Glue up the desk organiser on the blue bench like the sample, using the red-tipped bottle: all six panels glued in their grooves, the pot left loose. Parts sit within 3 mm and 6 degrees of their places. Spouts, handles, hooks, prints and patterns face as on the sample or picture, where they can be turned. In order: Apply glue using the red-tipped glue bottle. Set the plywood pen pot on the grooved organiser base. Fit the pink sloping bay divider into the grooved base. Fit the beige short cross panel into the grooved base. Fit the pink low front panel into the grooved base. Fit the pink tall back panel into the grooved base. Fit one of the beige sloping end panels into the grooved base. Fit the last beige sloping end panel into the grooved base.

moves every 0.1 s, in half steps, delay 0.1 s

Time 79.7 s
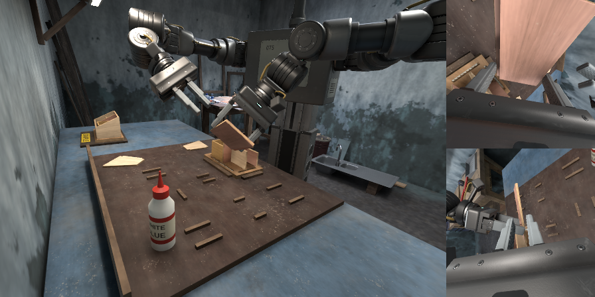C520 R490521376573559465432555451023e445473467 L503540383436576495424436508086e600477353

R524516485 L492502501486510513500
R516510493
L498500501496502502500
hold
R498500501
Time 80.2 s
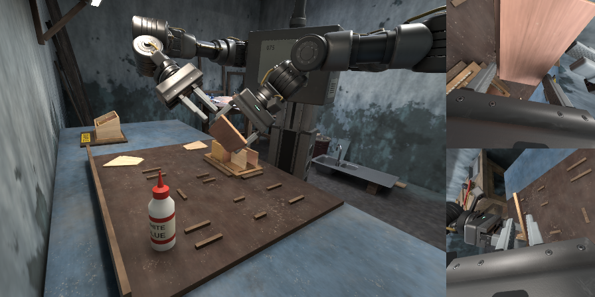C520 R494524373574557464433556451023e448477464 L502541383430571492429432518086e601482353

hold
hold
R507504497
R514510496
R523518492
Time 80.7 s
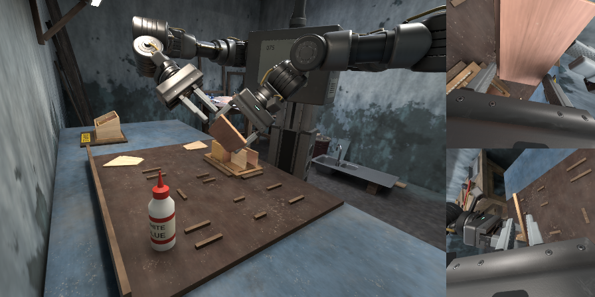C520 R495525372574557464433556451023e448477463 L501541383430571492429432518086e601482353

R530520489
R529520487
R520514491499502498500
R509506496
hold
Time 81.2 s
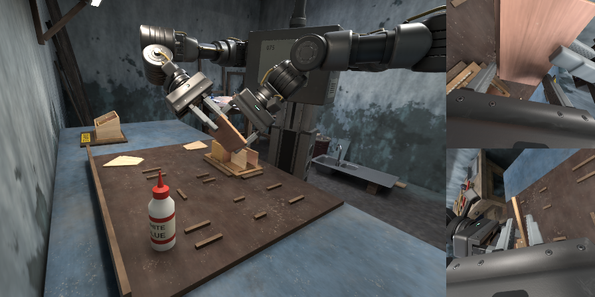C520 R501529370574557464433557452023e451480461 L501541383430571492429432518086e601482353

hold
R500500500500500500478
hold
hold
hold
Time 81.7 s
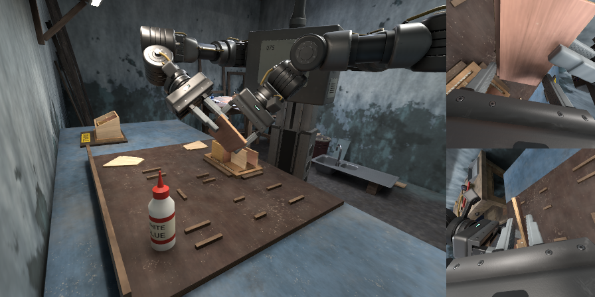C520 R501529370574556463433557452015e451481461 L501541383430571492429432518086e601482353

hold
hold
L500500500500500500517
hold
hold
hold
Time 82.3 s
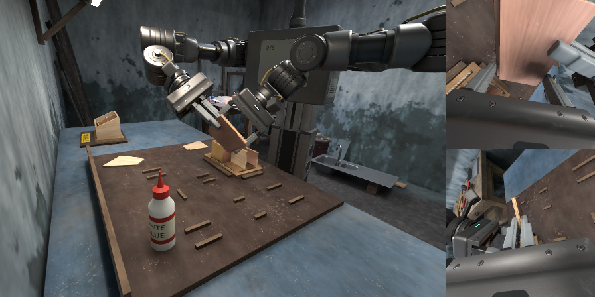C520 R501529370574556464433557452005e451481461 L501541383430571492429432518094e601482353

L503498501
L510490502
R501500502501500502500 L519480502
R500504504501498506500 L532462503
R501506506501498513500 L544448500
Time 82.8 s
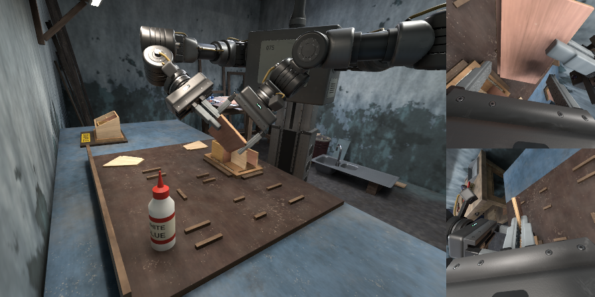C520 R501529370574557464433556452005e451481461 L503539383430571492429432518103e602480353

R502510514503496521500 L552440485
R504512523506494528500 L559444471e574456495
R506516532507494534500 L569460453e595474496
R509514540508494536500 L575480442500500500460e606494500
R510516550508492536500 L565496449500500500460e592506504
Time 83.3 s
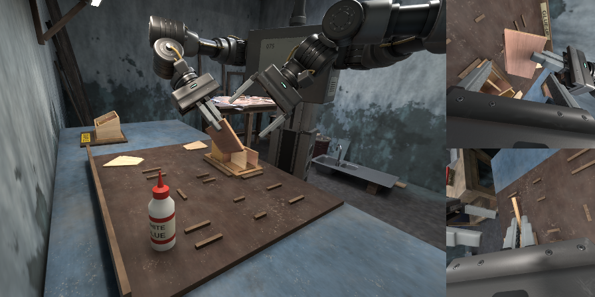C520 R501532374563571468425544451005e452473460 L517526378430571492429432518103e618470351

R509512553508492536500 L543498465500500500460
R508516556508492536500 L521500484500500500460
R507518554508494536500 L505500496500500500460
R506524548508494536500 L500500500500500500464
R505530540508492536500
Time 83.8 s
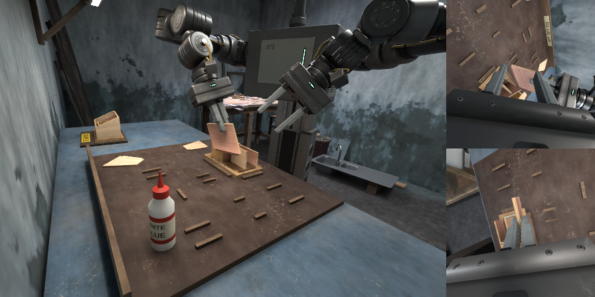C520 R504536387538589476417521448005e453463460 L527525370430571492429432518043e633472352

R503536531506492532500
R504540523504494529500 L500500500
R505538515503496521500
R508532512503498512500
R507522510
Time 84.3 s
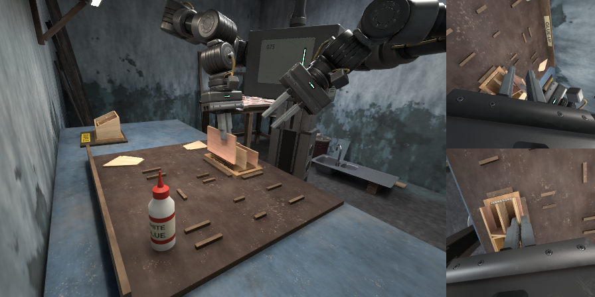C520 R505545395514597482417502444005e460460455 L527525370430571492429432518022e633472352

R507512506
R503506503
hold
hold
hold
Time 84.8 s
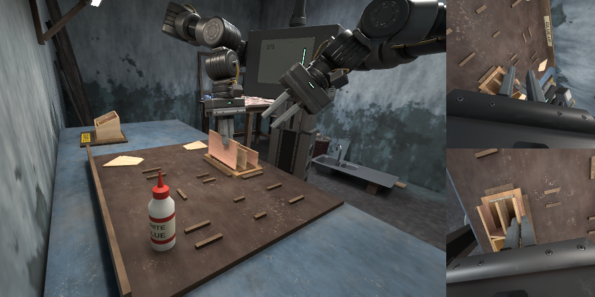C520 R506549396512598483417500444005e461462453 L527525370430571492429432518022e633472352

R501500502498500501500
R503500503
R503502503
R501502502
R498506501
R500510500
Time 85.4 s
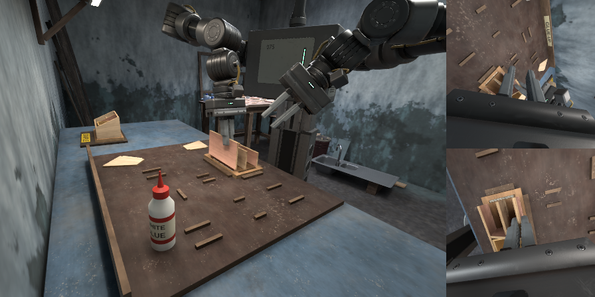C520 R506549396512598482417500444005e461462453 L527525370430571492429432518022e633472352

R500510500
R500510500
hold
R501506502
hold
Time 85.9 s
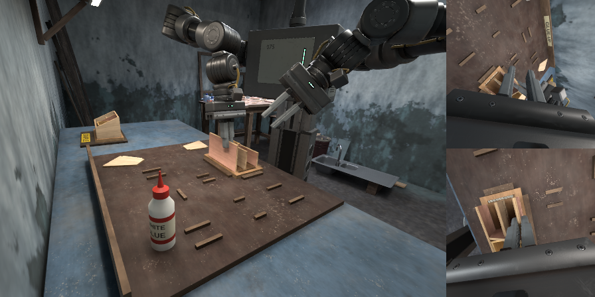C520 R506551396512598482417500444005e461463453 L527525370430571492429432518022e633472352

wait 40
R500502500
R500500500500500500522
hold
hold
hold
R499498503
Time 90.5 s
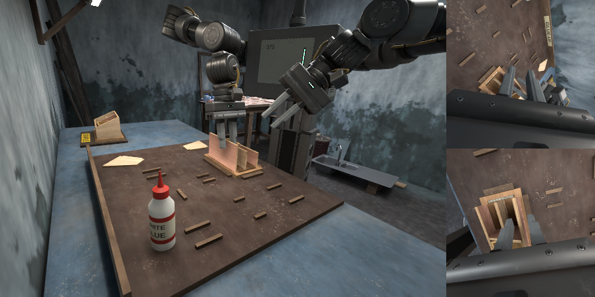C520 R506551396512598482417500444027e461464453 L527525370430571492429432518022e633472352

R499488503 L498494501501506502500
R497474503 L494486501501514502500
R496454506 L487478501502524505500
R494440507498504501500 L480472500503532507500
R484444507497510499500 L471474498502536510500
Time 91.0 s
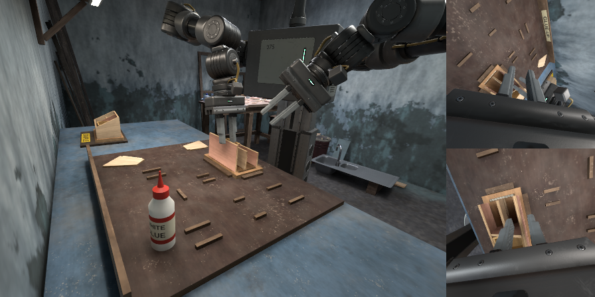C520 R506548397512598482417500444027e460460454 L526524370429570497431431522022e634472352

R468462506495516498500 L463480497502538510500
R442482507493524499500 L454488495504540509500
R417498507492530497500 L448496493503538507500
R401506510492530497500 L448502491501538508500
R393510511493526499540e445510558 L448508491501538508500
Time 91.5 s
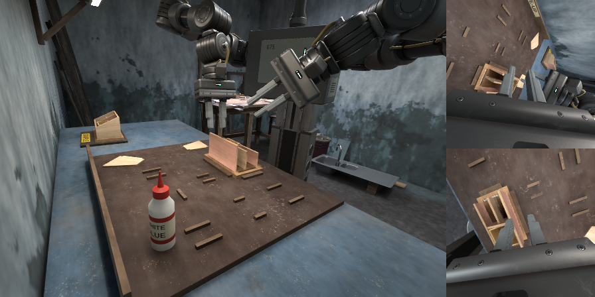C520 R495538399509596475409498459027e452456463 L516518369427563526449425542022e629474352

R389512513493524499540e450510558 L449512490504538509500
R390514510493524499540 L451516489504538509500
R389518513495522498540 L456520491502538510500
R391520512495522498540 L462520493502538510500
R393524511493522499537 L472522495501538508500
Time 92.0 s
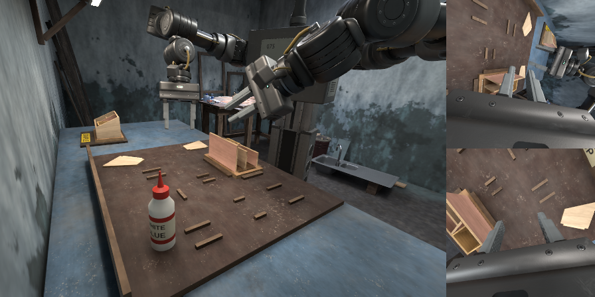C520 R467541401505595468402498480067e439460478 L503522366436557552472420554022e610476352

R393528511494522501500 L479520498503536507500
R396536512493524499500 L489516500502528505500
R399542511493526499500 L496512500502518504500
R414554508491528500500 L500506500499510503500
R428560506491528500500
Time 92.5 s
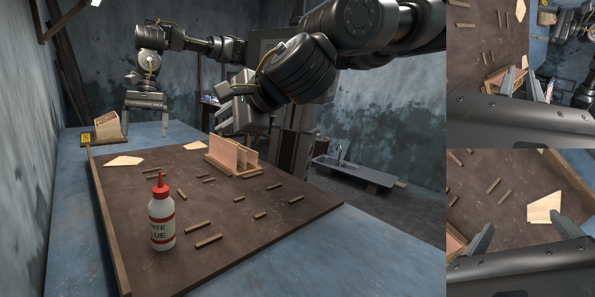C520 R440549404499593463400499500104e432468489 L498527366449552569492418557022e591474356

R452554506493524499500 L501500502500500500500
R470540502496518500500 L500500500
R487520501
R497508499498502501500
hold
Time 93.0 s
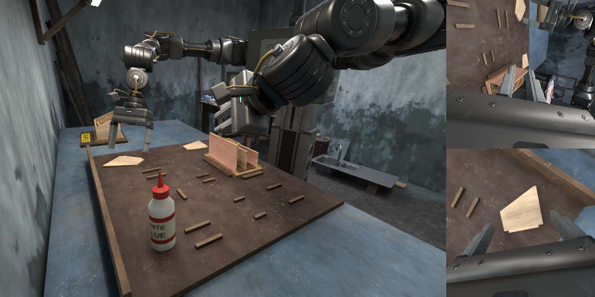C520 R428561406492591459402500518104e430477492 L498527366450552569494418557022e590474356

hold
hold
hold
R501506497
R499514494
R500524489
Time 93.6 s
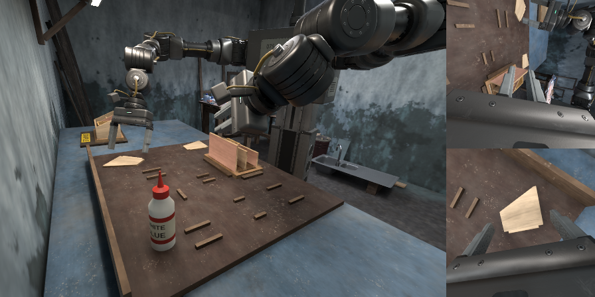C520 R428561405492591458402500518104e430477492 L498527366450552569494418557022e590474356

R498530486
R499530487
R500522489
hold
hold
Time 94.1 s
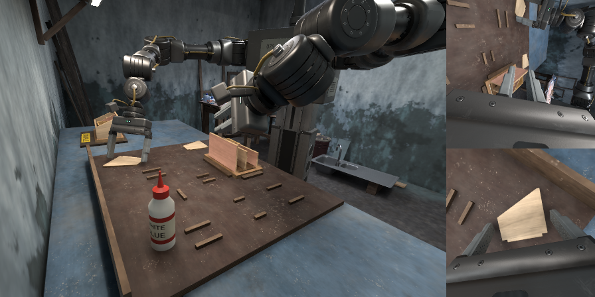C520 R428568402492591458402500518104e432482488 L498527366450552569494418557022e590474356

hold
R500500500500500500460
R500500500500500500460
R500500500500500500460
hold
R500500500500500500460
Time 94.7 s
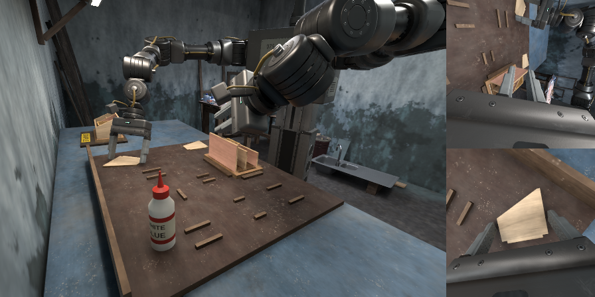C520 R428568402492591458402500518096e432482488 L498527366450552569494418557022e590474356

R500500500500500500490
R500494500500500500490
R500486500500500500490 L497498503
R502466499497500499500e495476504 L494496505
R508446499494498501500e492464517 L493496508
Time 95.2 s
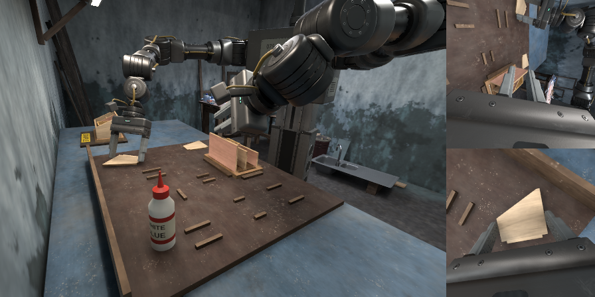C520 R428567402492591458402500518087e432481488 L498527366450552569494418557022e590474356

R520426495487494501500 L489498509
R537416490483490501500 L486498513
R557420485478490499500 L483498516
R575428481476490500500 L480498518
R589444479476488500500 L478502519
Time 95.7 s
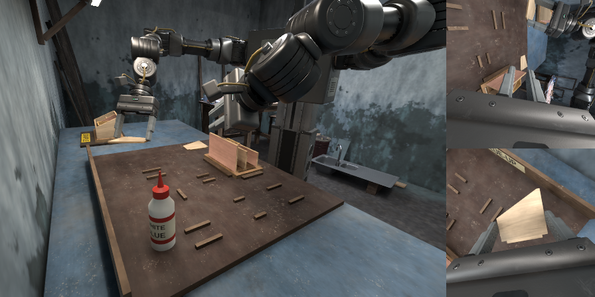C520 R437548399495584446401501512087e429473495 L494526369450552569494418557022e588474357

R597456478476488500500 L476504520
R602468478478490499500 L475506518
R606476478478490501500e508508483 L475506518
R606482478477488502500e508514474 L480506518
R608488477474488501500 L482506515
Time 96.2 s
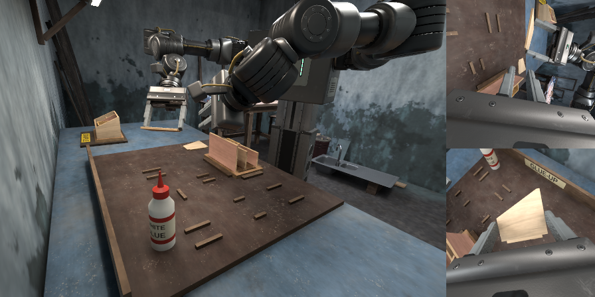C520 R462538394500571430400502502087e429473495 L488527374450552569494418557022e583476359

R602492478473488499500 L486506513
R588496482471486500500 L489506509
R566498485474488501500 L492506506
R540498491480490500500 L494504505
R520498495487494500500 L495504504
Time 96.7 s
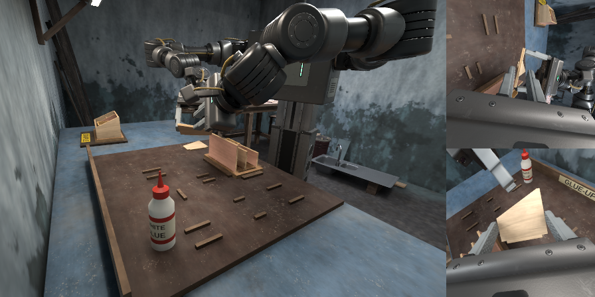C520 R484537389508554416400500491087e431484490 L485529377450552569494418557022e580477360

hold
hold
hold
hold
L498504505
L492508512
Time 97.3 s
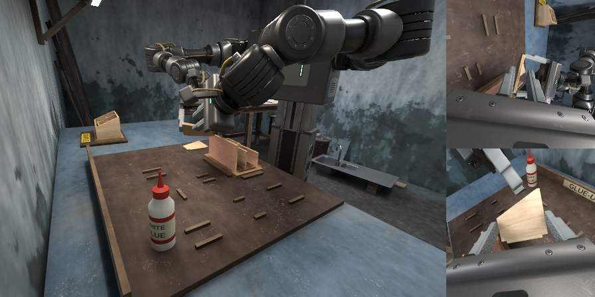C520 R486537389509550414401500489087e431488491 L485529377450552569494418557022e580478360

L485514520
L481518526
L482518524
L488512517
L494506507
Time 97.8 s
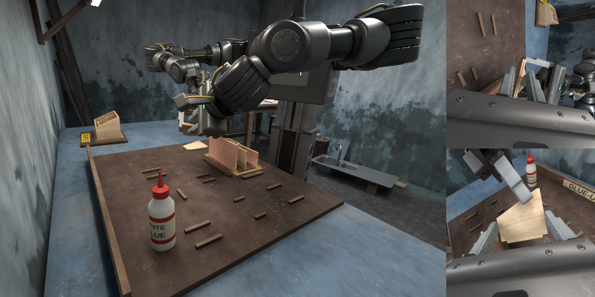C520 R486537389509550414401500489087e431488491 L481533382450552569494418557022e577481361

hold
hold
L500498500500500500478
hold
hold
L501500502
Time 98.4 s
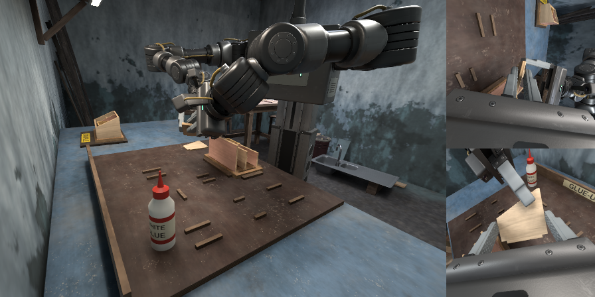C520 R486537389509550414401500489087e431488491 L480534383450552569494418557006e577481362

hold
hold
R502500499500500500517
hold
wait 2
L500500500
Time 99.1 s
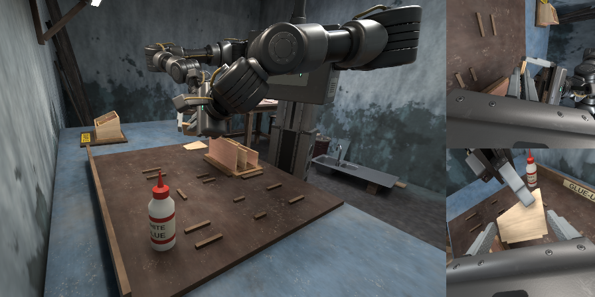C520 R486537389509550414401500489102e431488491 L480534383450552569494418557005e577481362

hold
R499496507
R498490519
R495482533501500502500 L502498499497500499500
R495474546503498503500 L504496500492496497500
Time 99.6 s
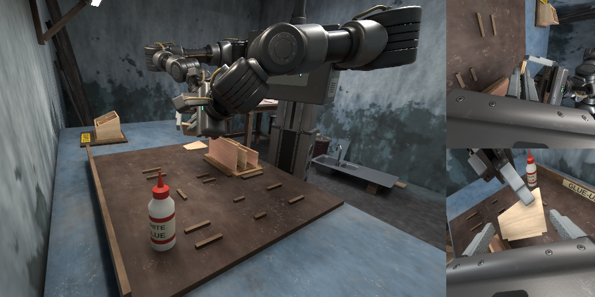C520 R486536391509550414401500489104e431488492 L480534383450552569494418557005e577481362

R497478552511494504500e487446524 L509492500484492494500
R497490552520488506500 L519488502476488491500
R495504553528486509500 L531484501469486490500
R492514561534484511500 L544482504466484489500
R489522573536482512500 L553478506466484487500
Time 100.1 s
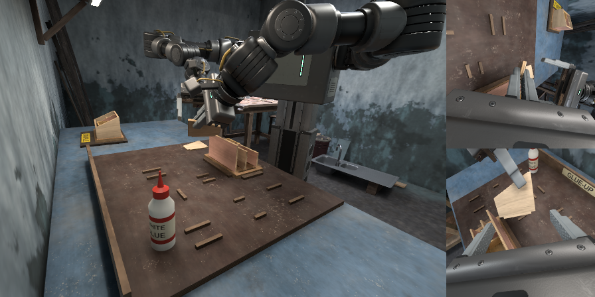C520 R484533404513563423402497481104e428475498 L485531383448567553483431570005e583475359

R485528588536482512500 L561476509466484487500e548438489
R485532597536482512500 L565478512467484486500e541436494
R484540600536482512500 L569478512466482487500
R484548595536482512500 L569482511466484487500
R486558590538482511500 L568484509467484486500
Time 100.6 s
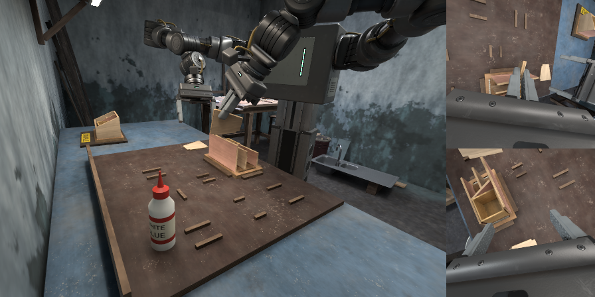C520 R481540425515583446406495466104e427465503 L499526385450583525466455583005e595460356

R487564578536482512500e507492481 L563488509467484486500
R489574562536482512500e509504463 L556490507467484486500
R490570546532484512500 L546496505467484486500
R495556528523488507500 L536506501469484485500
R498536514513494505500 L523520498473488488500
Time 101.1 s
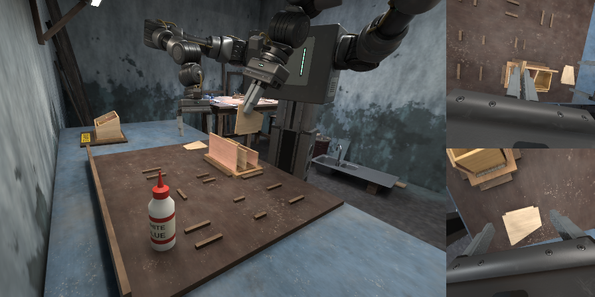C520 R478558444512597478413499450104e429465499 L516523387460591489449487585005e593446360

L513538499481492493500
L504554500489494496500
L504568500
L502574499e477550493
R500500500 L500572500e481552493
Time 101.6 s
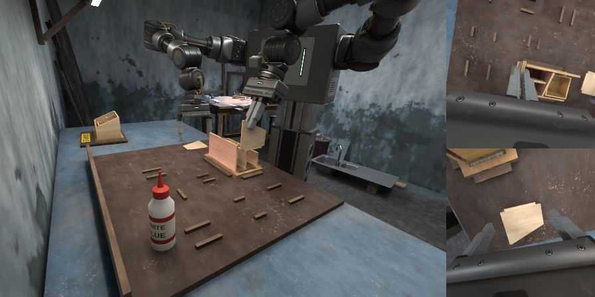C520 R478561445511598482414500449104e430467495 L518536387465591476444500583005e582448364

L497564503e482548495
L495552509
L494536511
L495520509
L496510506
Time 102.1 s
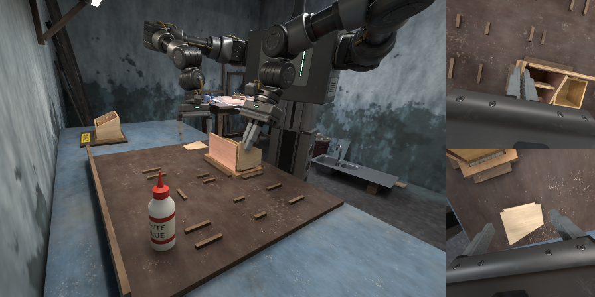C520 R477561445511598482414500449104e430467495 L517549388465591476444500583005e577459363

hold
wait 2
L501498502
L500496504500502500500
L500498504
L499502503
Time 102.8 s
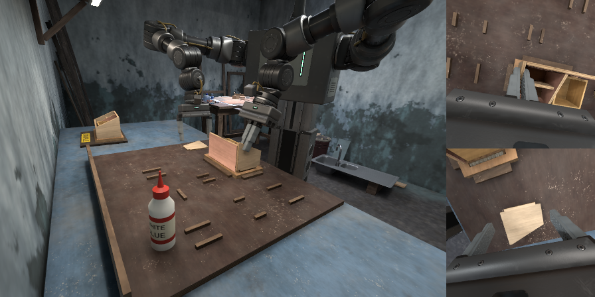C520 R477561445511598482414500449104e430467495 L517550389465591476444500583005e576460364

L500508500
L500510500
L500510500
L502510499
L503510501
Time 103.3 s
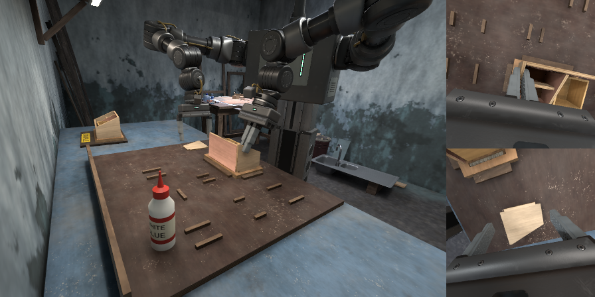C520 R477561445511598482414500449104e430467495 L517552389465591477444500583005e576461364

L502506499
hold
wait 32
R501508497
R503516497
R504528494
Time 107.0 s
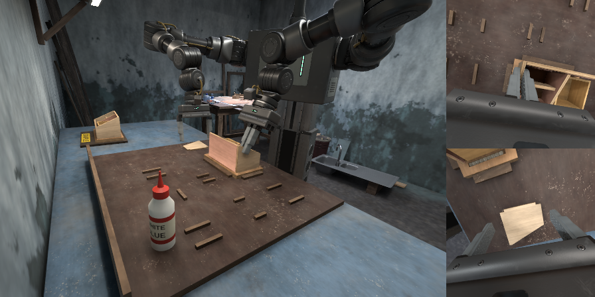C520 R478562445511598482414500449104e430468495 L517552389464590476444500583005e576462363

R503534492
R503532492500498500500 L502502499
R502522495
R501510497 L502500499
hold
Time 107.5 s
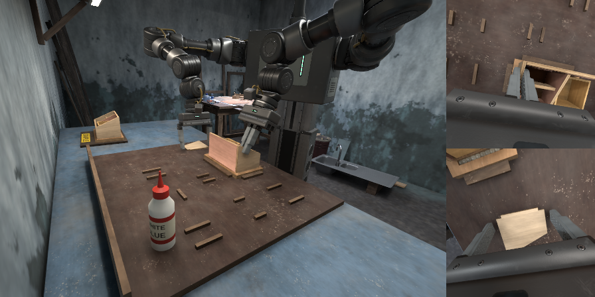C520 R478569443511598482415500448104e430473493 L517552389464590476444500583005e576462363

hold
R502500499500500500460 L503500501500500500522
R502500499500500500460
R500500500500500500460
R500500500500500500460
R500500500500500500490
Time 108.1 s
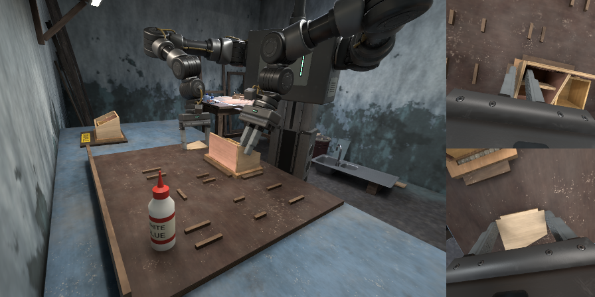C520 R478569443511598482415500448087e430474492 L517552389464590476444500583019e576462363

R500500500500500500490 L498500501
R500498500500500500490
R500488500 L500496500
R501478502502502499500 L503492501
R502464499503506497500 L503486503
R504454498503512492500e497462512 L505482502
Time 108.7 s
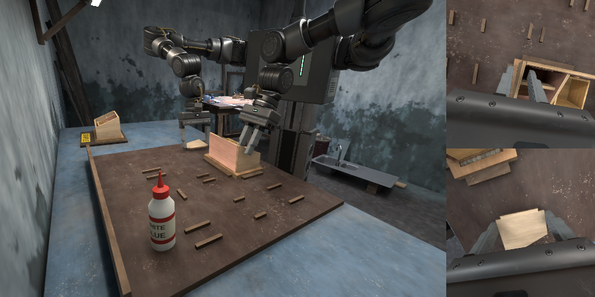C520 R478567443511598482414500448087e430472493 L517552389464590477444500583027e576461363

R502452495504520485500 L505476502
R504456494506526480500 L506472504
R504460489507530477500 L507468506
R505462487507530477500 L507464506
R504464480507530477500 L504460505501498502500
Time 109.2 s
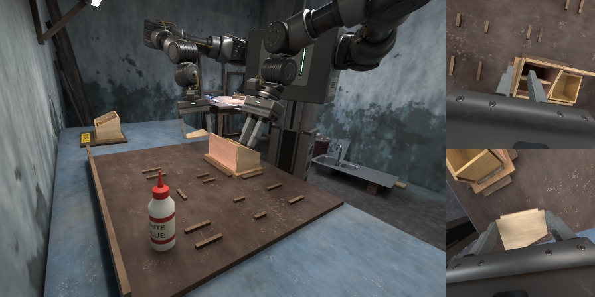C520 R479556442521596484407514465087e429465497 L518545390464590477445500583027e577456364

R503468479508530479500 L504460505500498504500
R504470474508532479500 L500458504501496506500
R504472474507532477500 L497456503500496509500
R505474472507530477500 L492454506499494512500e509462509
R503478468507530477500 L487454506500494513500e506464513
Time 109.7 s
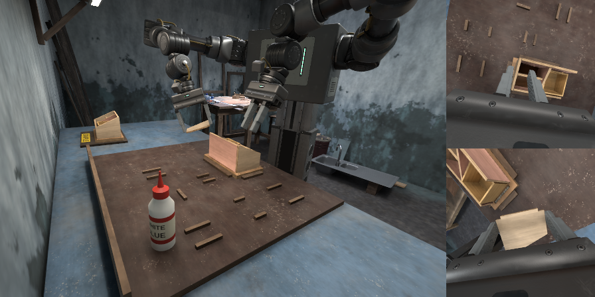C520 R480547436535592482406535493087e428465501 L519535391461589476443497582027e580448365

R503478463507532477500 L484458509500494515500
R503480463505532478500 L482462508500492515500
R505484463505532478500 L480466509499492516500
R502484462507530477500 L477470513499492516500
R501486460507530477500 L475476513499492516500e482472524
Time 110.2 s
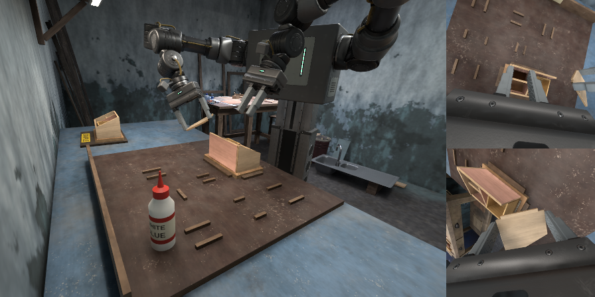C520 R481542427547585476417552521087e427468501 L515524393451583472438490578027e580441368

R501488460507530477500 L474478514499492516495e478464530
R503488459507532477500 L474482514499492518500e477470530
R501490460507532477500 L475484513499494518500
R501492458505532478500 L475488513499492516500
R501494458505532478500e499520498 L475490513499492516500
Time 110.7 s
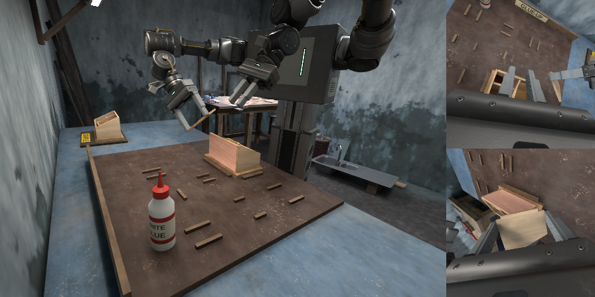C520 R481539417556576467439565545087e428474500 L508519397441574468435481574022e575435374

R500492461507530477500 L475492513499492516500e467488528
R499494463507530477500 L479490512499492516500e470482531
R501496464507532477500 L481490511499492516500e470478536
R501496464505532478500 L484492507499492516500e471478537
R500496467505532478500 L485492505500494515500e476488533
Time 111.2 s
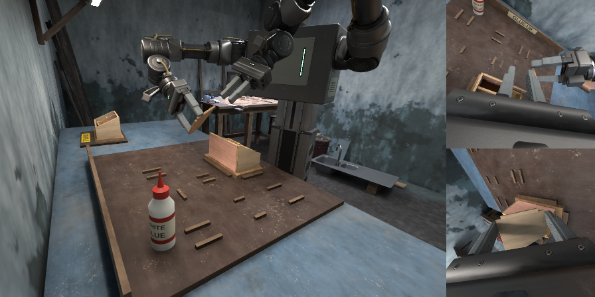C520 R481538406560566455468571563087e428480499 L502517400434565463434472569022e566431383

R499496470507530477500 L484494503500494513500
R498500472507530477500 L484500499499494512500
R498498472507532477500 L482504495500496509500
R498500477507532477500 L481508491499498507500
R498500481507532477500 L482510489500498504500
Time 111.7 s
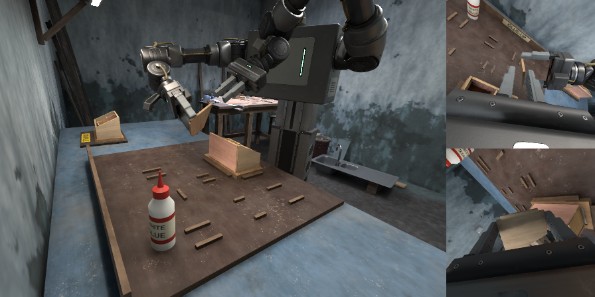C520 R481537398558557443501570571087e428488500 L498516400429558459434465566022e560431388

R500500485505530478500 L484512490
R500500489506528480500 L485510491
R499498492505522482500 L489510494
R500500496503516488500 L491506495
hold
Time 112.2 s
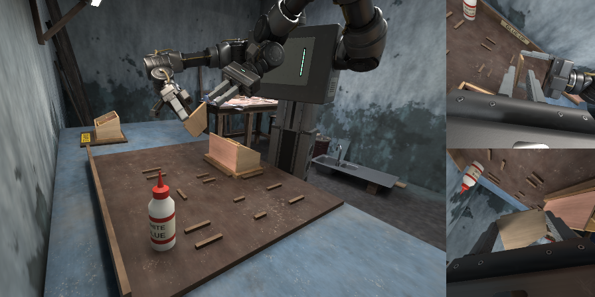C520 R481537395553551432532562571087e428495503 L494519398428556459434464566022e560436386

hold
hold
hold
L495504498
L488510492
L479518488
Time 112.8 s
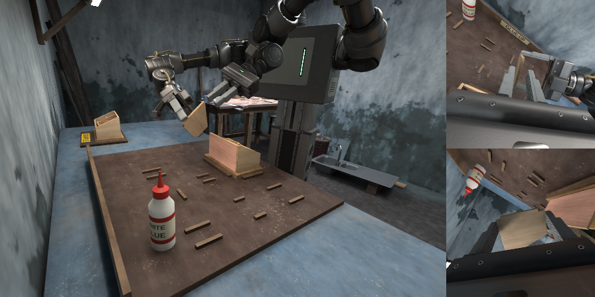C520 R481537394551550430536562570087e428496504 L493519397428556459434464566022e560437385

L473522484497498499500
L476520487
L482514490
L491506495
hold
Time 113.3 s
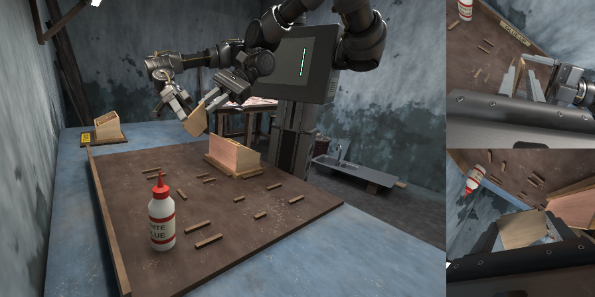C520 R480537394551550430536562570087e428496504 L487524394429556457433465565022e558443382

hold
L501500502500500500478
hold
hold
hold
